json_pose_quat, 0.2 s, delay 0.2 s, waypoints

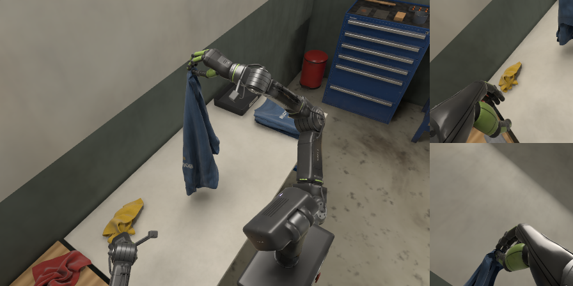R 527 -254 759, 86 14 -50, 49 9 87, 1, tips 16 43 122, 21 59 125, 4 58 125, -13 54 122, -28 55 109. L 515 211 245, 0 -1 -100, -95 30 0, 41, tips 15 -19 124, 21 -75 125, 4 -75 126, -13 -76 122, -28 -78 110. Base. Camera -52 360 1294, 44 -53 -73, -80 -59 -6
{"right": {"position": [0.527, -0.254, 0.759], "rotation": [0.328, 0.558, 0.661, 0.379], "gripper": 0.001, "thumb": [0.016, 0.043, 0.122], "index": [0.021, 0.059, 0.125], "middle": [0.004, 0.058, 0.125], "ring": [-0.013, 0.054, 0.122], "little": [-0.028, 0.055, 0.109]}, "left": {"position": [0.515, 0.211, 0.245], "rotation": [0.002, 0.590, -0.807, 0.002], "gripper": 0.041, "thumb": [0.015, -0.019, 0.124], "index": [0.021, -0.075, 0.125], "middle": [0.004, -0.075, 0.126], "ring": [-0.013, -0.076, 0.122], "little": [-0.028, -0.078, 0.110]}, "base": [0.000, 0.000, 0.000]}

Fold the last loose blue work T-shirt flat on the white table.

{"right": {"position": [0.527, -0.254, 0.760], "rotation": [0.328, 0.560, 0.661, 0.377], "gripper": 0.000, "thumb": [0.017, 0.052, 0.119], "index": [0.021, 0.052, 0.123], "middle": [0.004, 0.055, 0.124], "ring": [-0.013, 0.055, 0.122], "little": [-0.027, 0.057, 0.109]}, "left": {"position": [0.515, 0.212, 0.244], "gripper": 0.040, "thumb": [0.015, -0.020, 0.124], "middle": [0.004, -0.074, 0.126]}}
